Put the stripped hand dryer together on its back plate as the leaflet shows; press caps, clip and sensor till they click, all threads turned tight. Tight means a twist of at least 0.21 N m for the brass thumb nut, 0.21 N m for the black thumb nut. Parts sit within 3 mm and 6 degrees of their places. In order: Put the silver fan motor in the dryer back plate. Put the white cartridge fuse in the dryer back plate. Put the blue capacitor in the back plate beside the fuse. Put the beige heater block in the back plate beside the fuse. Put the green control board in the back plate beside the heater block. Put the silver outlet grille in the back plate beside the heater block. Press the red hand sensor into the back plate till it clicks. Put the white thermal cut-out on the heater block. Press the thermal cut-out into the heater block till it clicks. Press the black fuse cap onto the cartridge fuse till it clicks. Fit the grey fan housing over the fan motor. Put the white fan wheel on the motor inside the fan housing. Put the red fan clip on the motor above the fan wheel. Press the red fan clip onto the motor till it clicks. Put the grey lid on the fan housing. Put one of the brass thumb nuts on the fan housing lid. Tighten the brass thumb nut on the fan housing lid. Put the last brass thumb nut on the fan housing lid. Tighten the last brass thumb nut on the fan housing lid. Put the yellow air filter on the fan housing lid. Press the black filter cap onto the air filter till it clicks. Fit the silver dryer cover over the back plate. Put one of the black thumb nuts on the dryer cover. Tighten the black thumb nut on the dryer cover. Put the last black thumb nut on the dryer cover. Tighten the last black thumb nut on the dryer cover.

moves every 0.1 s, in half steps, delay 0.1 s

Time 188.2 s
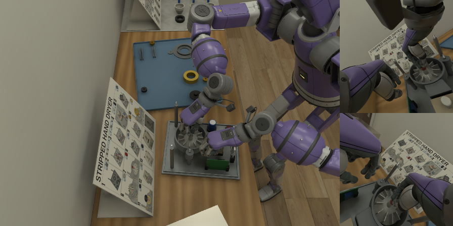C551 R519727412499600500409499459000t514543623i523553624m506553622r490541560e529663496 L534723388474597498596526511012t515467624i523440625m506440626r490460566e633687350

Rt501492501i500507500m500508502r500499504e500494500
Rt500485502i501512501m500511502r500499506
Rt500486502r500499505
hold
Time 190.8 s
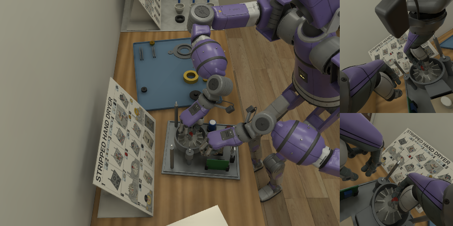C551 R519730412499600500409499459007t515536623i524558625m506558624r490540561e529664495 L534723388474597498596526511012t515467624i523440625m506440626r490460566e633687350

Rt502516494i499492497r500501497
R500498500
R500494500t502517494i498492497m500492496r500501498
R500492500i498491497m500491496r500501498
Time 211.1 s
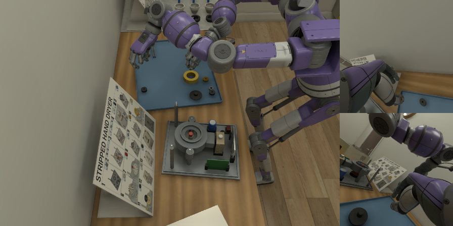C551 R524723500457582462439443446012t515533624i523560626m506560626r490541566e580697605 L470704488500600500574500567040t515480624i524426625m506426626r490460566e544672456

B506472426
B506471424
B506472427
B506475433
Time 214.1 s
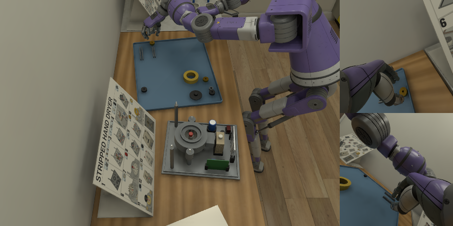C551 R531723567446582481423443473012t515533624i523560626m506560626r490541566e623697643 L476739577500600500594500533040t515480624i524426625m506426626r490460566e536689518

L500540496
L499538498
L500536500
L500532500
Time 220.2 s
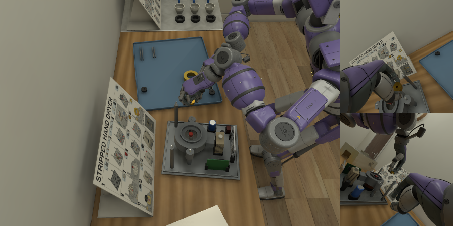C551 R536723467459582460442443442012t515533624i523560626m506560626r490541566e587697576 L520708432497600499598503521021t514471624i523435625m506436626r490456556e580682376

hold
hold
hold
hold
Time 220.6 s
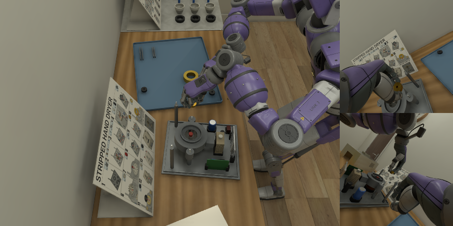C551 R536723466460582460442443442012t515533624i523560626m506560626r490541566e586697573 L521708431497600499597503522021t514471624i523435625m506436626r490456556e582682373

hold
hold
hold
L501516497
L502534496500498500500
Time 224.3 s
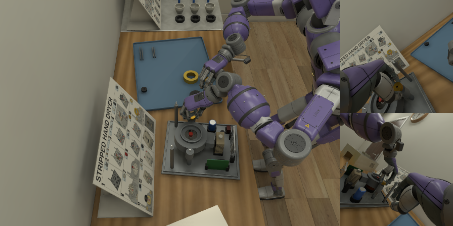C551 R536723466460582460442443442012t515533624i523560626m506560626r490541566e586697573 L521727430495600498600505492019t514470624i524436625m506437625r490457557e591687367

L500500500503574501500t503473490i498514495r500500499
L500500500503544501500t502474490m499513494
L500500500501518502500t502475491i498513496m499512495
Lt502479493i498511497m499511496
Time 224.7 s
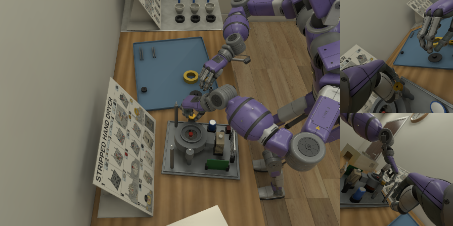C551 R536723466460582460442443442012t515533624i523560626m506560626r490541566e586697573 L521727430494600501583505444018t514470624i524436625m507437625r490457556e596684363

Lt502485496i499508498m500508497
Lt501488497i499506498m500506498
Lt500495499i500503499m500502499
Lt500500499i500499500m500500499
Lt500501500i500499500m500499500
Lt500501500i500498500m500498500
Lt500502500i500498500m500498500
Lt500504500i500495500m500494500r500500501
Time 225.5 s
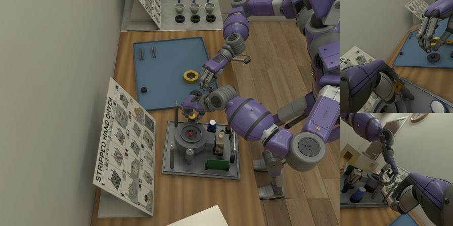C551 R536723466460582460442443442012t515533624i523560626m506560626r490541566e586697573 L521727430494600501581506441024t514473624i524434625m506435625r490457556e596684363

Lt501504500i500496500r500502505
Li500498500r500503506
Lr500502507
hold
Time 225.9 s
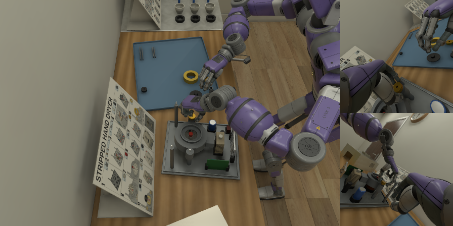C551 R536723466460582460442443442012t515533624i523560626m506560626r490541566e586697573 L521727430494600501581506441032t515476624i524430625m506429626r490460561e596684363

Lr500500503
Lr500500502
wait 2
L482498483480500494500t500504500i500495500m500496499
L470494464461500491500m500496499
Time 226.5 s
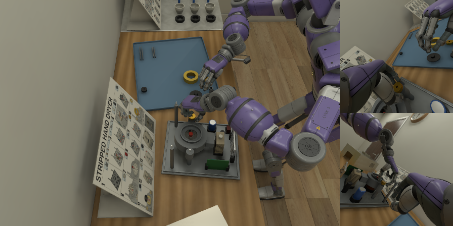C551 R536723466460582460442443442012t515533624i523560626m506560626r490541566e586697573 L521727430494600501581506441032t515477624i524430625m506429626r490460566e596684363

L490492459470500493500m500497500
L522494464i500499500
L531500497e516488485
L523504533e493498504
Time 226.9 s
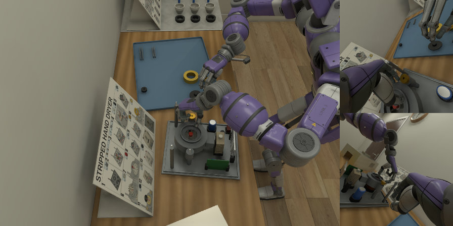C551 R536723466460582460442443442012t515533624i523560626m506560626r490541566e586697573 L519726422499599483581491442040t515480624i524425625m506425625r490460566e593682364

L522510557
L538512564
L547510544499500498500i501506500
L542508525
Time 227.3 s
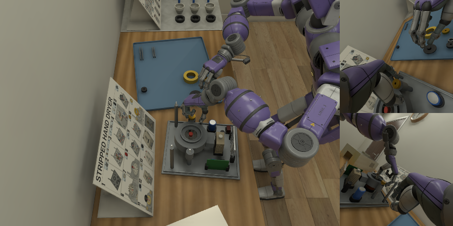C551 R536723466460582460442443442012t515533624i523560626m506560626r490541566e586697573 L524727430498599483581492442043t515481624i524423625m506422626r490460566e591683365

L505506518i500501500m500505499
L465502515
L435494475i500499500
L431486428
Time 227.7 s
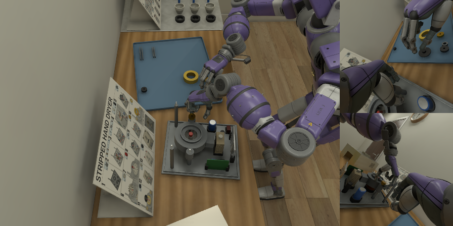C551 R537723465459582460442443442012t515533624i523560626m506560626r490541566e586697573 L526728435499598483581491442040t515481624i524426625m506426625r490460566e589684368

L470484415
L510488444m499495501
L528502496500500500500m500498500
L522506535e495500503
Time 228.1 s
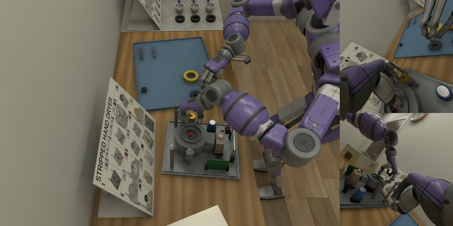C551 R536723465460582460442443442012t515533624i523560626m506560626r490541566e586697573 L520726422499599483581491442040t515481624i524425625m506426625r490460566e593682364

L524510556e482504513
L539512561
L547510544i502506499
L542508525m500504500
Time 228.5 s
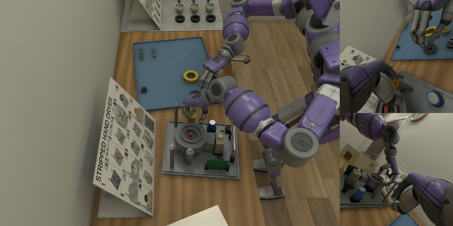C551 R536723466460582460442443442012t515533624i523560626m506560626r490541566e586697573 L524727430498598483581492443044t515481624i523423626m506421626r490460566e591683365

L507506519i500501500m500506499
L465504515
L433494474i499499500m500501500
L430486426m500499500
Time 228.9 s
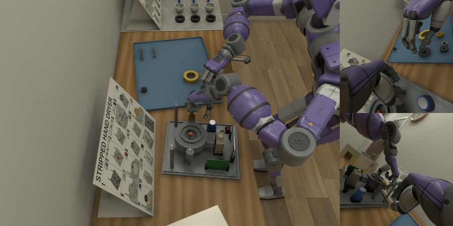C551 R537723465459582460442443442012t515533624i523560626m506560626r490541566e586697573 L526728435498598483581491442040t515481624i524426625m506426625r490460566e589684367

L472484418
L510488444
L529502498
L521506534
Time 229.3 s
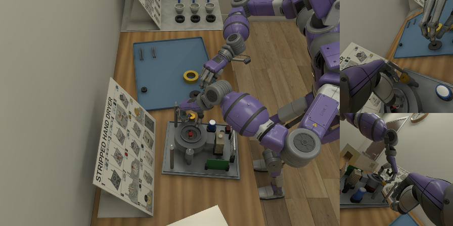C551 R536723465460582460442443442012t515533624i523560626m506560626r490541566e586697573 L520726422498599483581491442041t515481624i523425625m506425625r490460566e593682364

L523510554e482504513
L537512559
L547510544i502506500
L543508527m501504500
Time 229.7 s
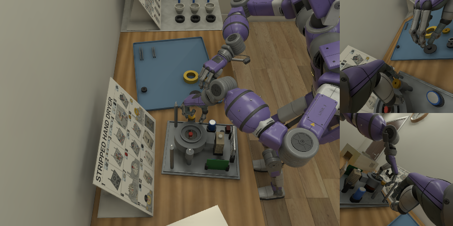C551 R536723466460582460442443442012t515533624i523560626m506560626r490541566e586697573 L524727430498598483581492443044t515481624i523423625m506421625r490460566e591683365

L507506519m500506499
L465502515m500502500
L435494475
L428486427
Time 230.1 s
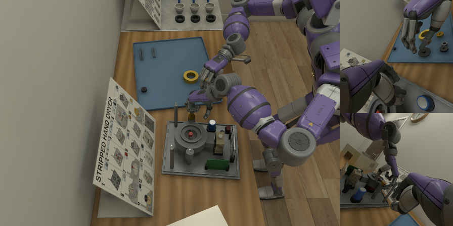C551 R537723465459582460442443442012t515533624i523560626m506560626r490541566e586697573 L526728435498598483581491442040t515481624i524426625m506426625r490460566e589684367

L471486417
L511488443m499496500
L530502495
L522506535
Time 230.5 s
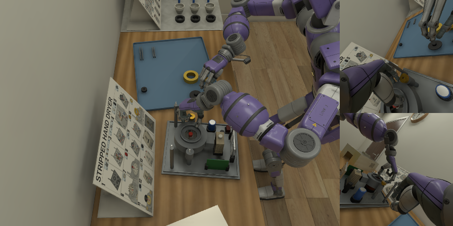C551 R536723465460582460442443442012t515533624i523560626m506560626r490541566e586697573 L520726422498599483581491442040t515481624i524426625m506426625r490460566e593682364

L524510556e481504515
L538512564i502501500
L548510545
L544508529i500503500
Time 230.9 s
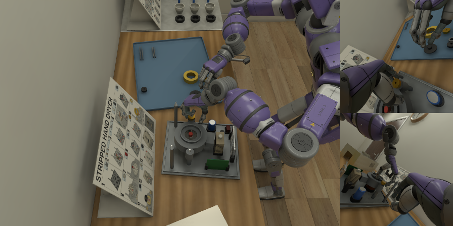C551 R536723466460582460442443442012t515533624i523560626m506560626r490541566e586698573 L524727430498598483582492443044t515481624i524423625m506421626r490460566e591683365

L507506519i500501500m500506499
L465502515m500502500
L433494474i500499500
L431486428
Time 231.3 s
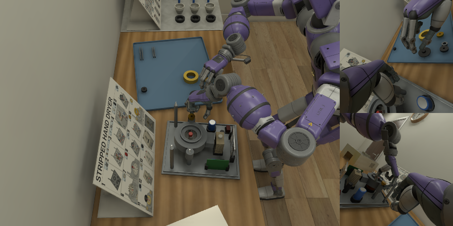C551 R537723465459582460442443442012t515533624i523560626m506560626r490541566e586698573 L526728435498598483581491442040t515481624i524426625m506426625r490460566e589684368

L471486417
L510488444m499496501
L528500496
L522506535m500499500
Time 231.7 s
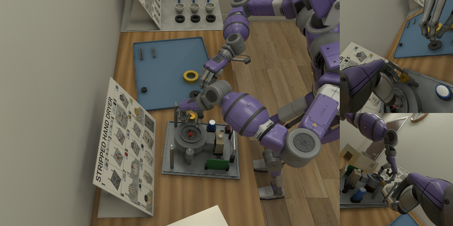C551 R536723465460582460442443442012t515533624i523560626m506560626r490541566e586698573 L520726422498599483581491442040t515481624i524425625m506426625r490460566e593682364

L525512555e484504512
L539514561
L546508542i502507500
L543508527m501505499
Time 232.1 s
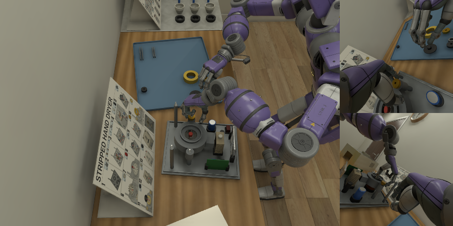C551 R536723466460582460442443442012t515533624i523560626m506560626r490541566e586697573 L524727430498598483581492443044t515481624i524423626m506421626r490460566e591682365

L507506519i500501500m500507499
L467504519m500502500
L450498496
L457494470m500499500
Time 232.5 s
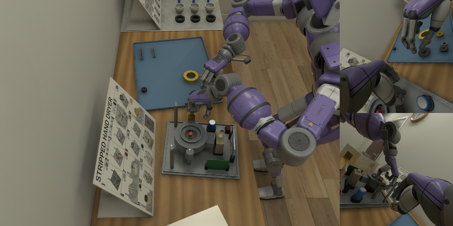C551 R537723465459582460442443442012t515533624i523560626m506560626r490541566e586697573 L528728435498599483581491442040t515481624i524426626m506426625r490460566e589684368

L479494466
hold
hold
hold
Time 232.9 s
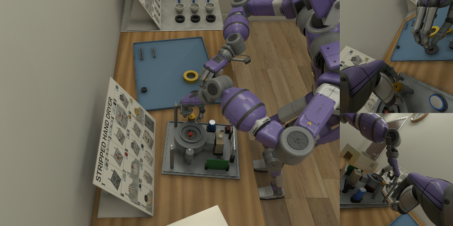C551 R537723465460582460442443442012t515533624i523560626m506560626r490541566e586697573 L521727430499599483581491442040t515481624i524426626m506425625r490460566e589683367

hold
hold
L482496478
L469492458
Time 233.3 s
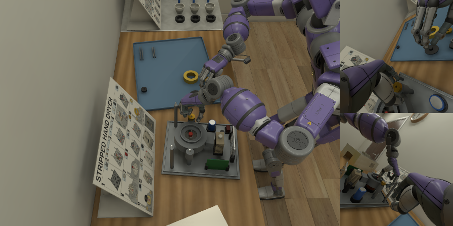C551 R536723466460582460442443442012t515533624i523560626m506560626r490541566e586697573 L521728430498599483581491442040t515481624i524426626m506425625r490460566e589683367

L487490449
L520496464
L529500498
L521506534
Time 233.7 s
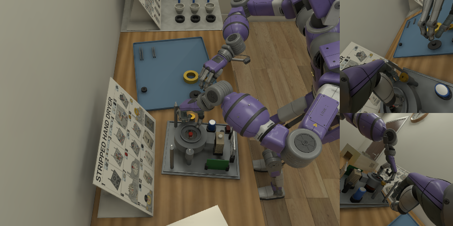C551 R536723465460582460442443442012t515533624i523560626m506560626r490541566e586697573 L520726422498599483581491442040t515481624i524426626m506425625r490460566e592682364

L524510556
L537514562e486504511
L546510542e497500502
L539506525
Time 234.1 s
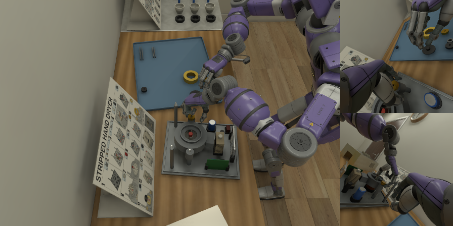C551 R536723466460582460442443442012t515533624i523560626m506560626r490541566e586697573 L525728432498598483581492442043t515481624i524425626m506421626r490460566e591683366

L505504518m500504500
L465502515m500502500
L435494475m500501500
L431486428m500499500
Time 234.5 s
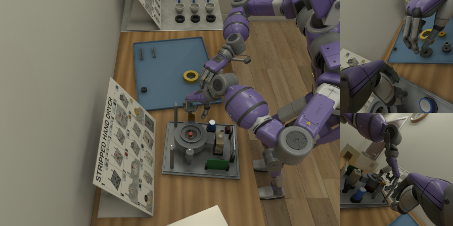C551 R536723466460582460442443442012t515533624i523560626m506560626r490541566e586697573 L524729435499598483581491442040t515481624i524426626m506426625r490460566e588684368

L472484418m500499500
L508488438m499496500
L526502496m499499500
L520506535
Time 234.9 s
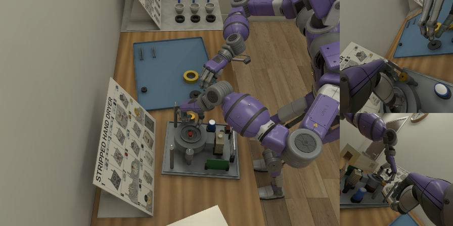C551 R536723465460582460442443442012t515533624i523560626m506560626r490541566e586697573 L520726422498599483581491442041t515481624i524426626m507425625r490460566e592682364

L524510556
L539514561
L547510541
L542508525m501503499
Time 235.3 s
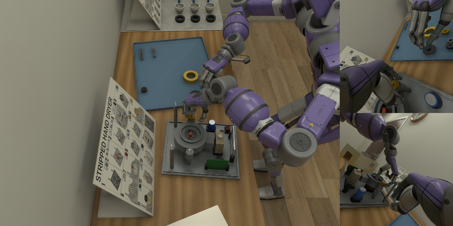C551 R536723466460582460442443442012t515533624i523560626m506560626r490541566e586697573 L525728432498599483581492442043t515481624i524425626m505421626r490460566e591684366

L507506519m501505499e489498509
L466504517
L433494476
L431486428
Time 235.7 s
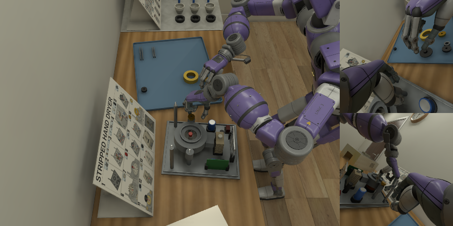C551 R537723465459582460442443442012t515533624i523560626m506560626r490541566e586697573 L526729435498598483581491442040t515481624i524426626m506426625r490460566e589684368

L472484418m500499500
L509488440
L527502495
L521506534
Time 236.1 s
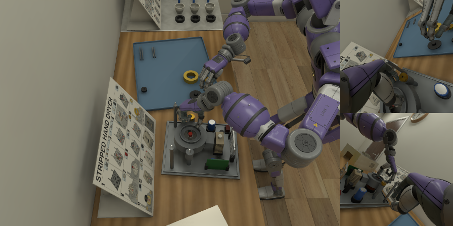C551 R536723465460582460442443442012t515533624i523560626m506560626r490541566e586697573 L520726422498599483581491442041t515481624i524426626m507425625r490460566e592682364

L524510556
L540514562
L547510544
L543506527m500504500
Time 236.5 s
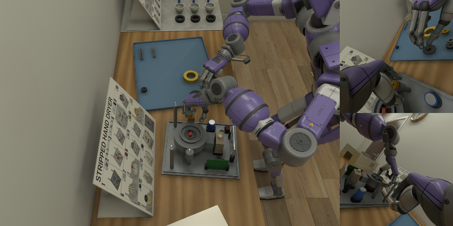C551 R536723466460582460442443442012t515533624i523560626m506560626r490541566e586697573 L525728432498599483581492442043t515481624i524425626m506420626r490460566e591684366

L505504518m500505500e488498507
L465504515m500502500
L435496475
L431486428m500499500
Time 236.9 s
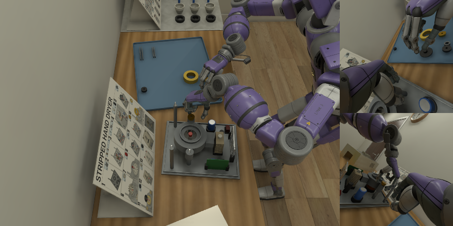C551 R536723466460582460442443442012t515533624i523560626m506560626r490541566e586698573 L524729435499598483581491442040t515481624i524426626m506426625r490460566e588684368

L468484416
L510488441
L528500492t496503501
L521506534
